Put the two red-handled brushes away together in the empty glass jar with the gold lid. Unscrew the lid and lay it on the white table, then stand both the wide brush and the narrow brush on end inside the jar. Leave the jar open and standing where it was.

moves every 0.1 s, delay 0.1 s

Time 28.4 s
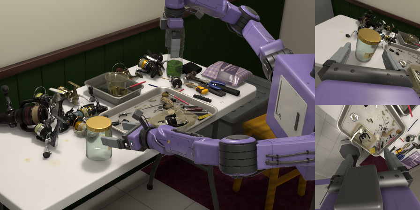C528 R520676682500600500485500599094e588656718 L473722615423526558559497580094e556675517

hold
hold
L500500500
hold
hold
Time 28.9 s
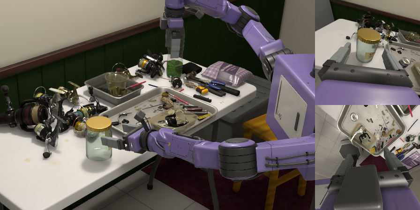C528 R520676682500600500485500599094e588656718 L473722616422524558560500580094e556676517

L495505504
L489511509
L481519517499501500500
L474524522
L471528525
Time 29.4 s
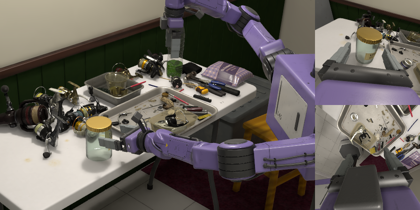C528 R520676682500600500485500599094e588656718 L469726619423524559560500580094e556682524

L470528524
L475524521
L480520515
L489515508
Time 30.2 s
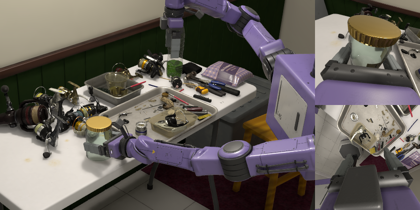C528 R520676682500600500485500599094e587656718 L458737628423524559560500580088e562697546

R498498470500493500500 L500490500500500500490
R497497451500490500500 L501479499500500500490
R498496438500487500500 L504470496500501500500
R498496429500485500500 L510462488500503500500
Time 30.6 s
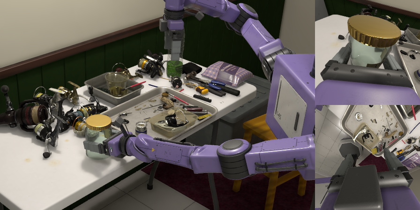C528 R520675672500600500477500597094e583651715 L457733628423524559561500580088e559691542

R497496425499484500500 L519458480500505500500
R497496424499484500500 L529456469500508500500e488451435
R497496423499484500500 L539457461500510500500e496451427
R498496423499484500500 L546463453500511500500
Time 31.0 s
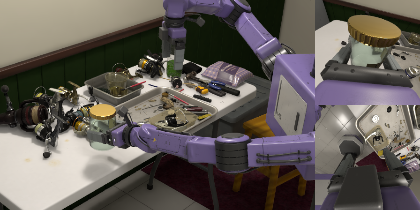C528 R519674648500600501460499592094e572641705 L464720622426525563565500576088e555676523

R497496423499484500500 L551472450500511500500
R497496423499483501500 L553482448501511500500
R497496423499483501500 L554490448501512500500
R497496423499483501500 L554495447501512500500
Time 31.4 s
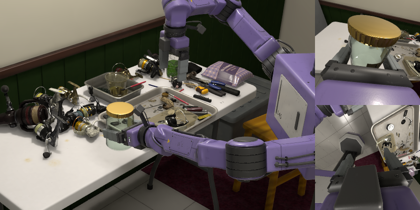C528 R519673623500600501444499583094e561634690 L481711606434525571573500568088e562669498

R497496423499484500500 L554497447500512500500
R497496424499484500500 L554497447500512501500
R496497424499484500500 L554498447500511501500
R496499425499484501500 L551499450500511501500
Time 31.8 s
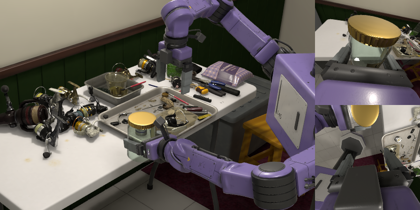C528 R518672601500600501431500573094e554630676 L497711591443525578581500559088e572671481

R496504427499484501500 L546499454500510501500
R497514437499486501500 L535499465500508500500
R498523449499489500500 L524499477500505500500
R498528468499493500500 L513500489500503500500
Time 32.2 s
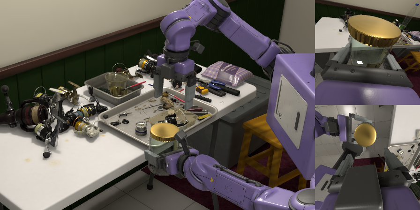C528 R518674575500600501418500558094e548631651 L513711574452525584587500550088e593677465

R498527484 L505500496
R499520494
R500511499500499501500
hold
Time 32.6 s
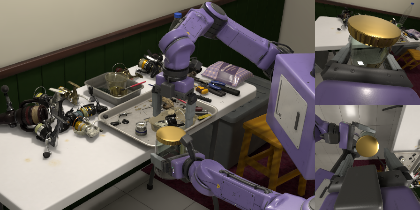C528 R518682569501600500416500554094e546634648 L516711573454525585588500548088e595678464

hold
R500500500
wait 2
R500505500
R499512500
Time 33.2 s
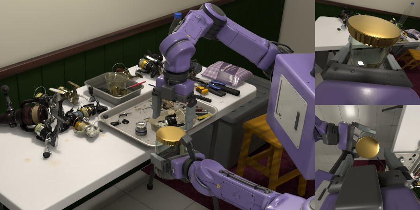C528 R518683569500600500416500554094e546634648 L516711573453525585588500548088e595678464

R499522500
R499528500
R500527500
R501523500
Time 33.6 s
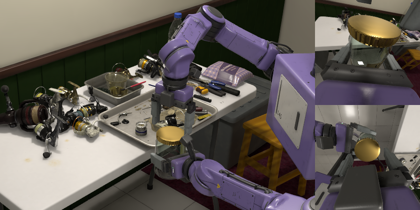C528 R518688569500600500416500554094e545637648 L516711573453525585588500548088e595678464

R500514500499500500500
R501507500499500500460
R500502500499500500460
R500500500500500500460
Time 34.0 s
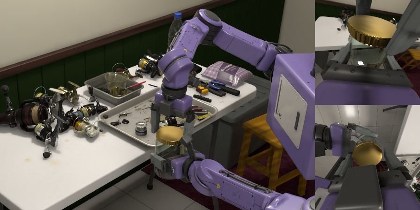C528 R518694569500600500416500554083e543640649 L516711573453525585588500548088e595678464

R500500500500500500490
R500500500500498500490
R500500500500490500490
R500499501500477500500
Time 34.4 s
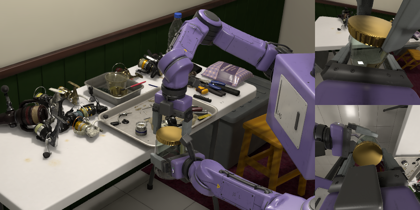C528 R518695569500600500415500553082e543640649 L516711573453525585588500548088e595678464

R500499501500460500500
R500499500500445500500
R500499500500436501500
R500499500500432501500
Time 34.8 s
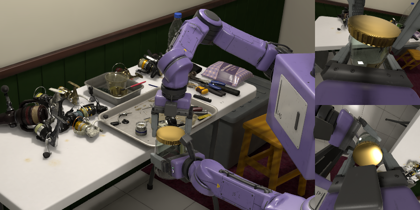C528 R518694569501600500400501500082e543639649 L515711573454525585588500548088e594678464

R500500500500430501500
R500500500500429501500
R500500501500429501500
R500499500500429501500
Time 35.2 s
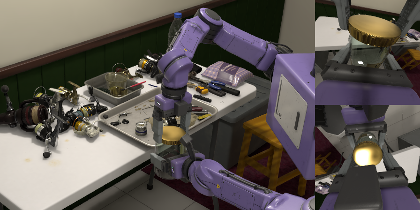C528 R518694569500600499424500435082e544639649 L515711573454524585588500548088e595678464

R500499500500429501500
R500499500500429501500
R500500500500429501500
R500500500500429501500
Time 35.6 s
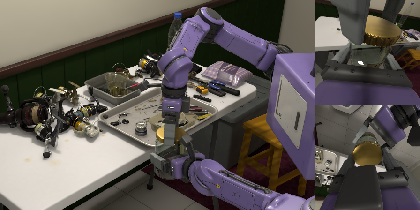C528 R518694569501600499494499400082e544638649 L516711573454524585588500548088e595678464

R500500500500429501500
R500499500500430501500
R500499500500430501500
R500499500500429501500
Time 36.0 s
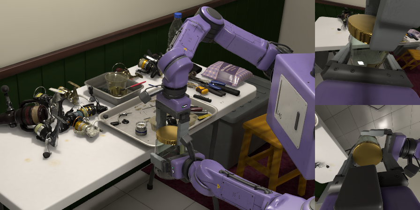C528 R518694569501600500575499434082e545637649 L515711573453524585588500548088e595678464

R500500500500429501500
R500500500500429501500
R500500500500429501500
R500499500500429501500
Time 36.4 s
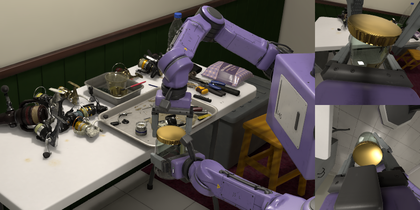C528 R518694569500600500600500509082e545637648 L516711573453524585588500548088e595678464

R500499500500429500500
R499499500500429500500 L500499500500500500500
R499500500499430500500
R500500500499430500500
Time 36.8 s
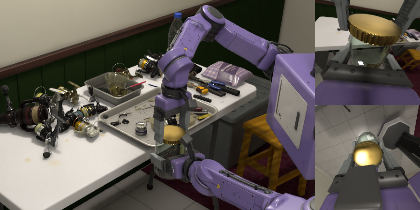C528 R518694569500600500562500578082e545636648 L515711573454524585588500548088e595678464

R500500501499429501500
R500499500500430501500
R500499500500434500500
R500499500500442500500 L501499500
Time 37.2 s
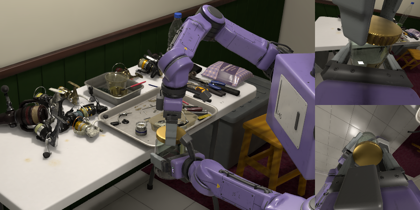C528 R518694569500600500488500599082e545636648 L515711573454525585588500548088e595678464

R500500500500458500500
R500500500500475500512
hold
hold
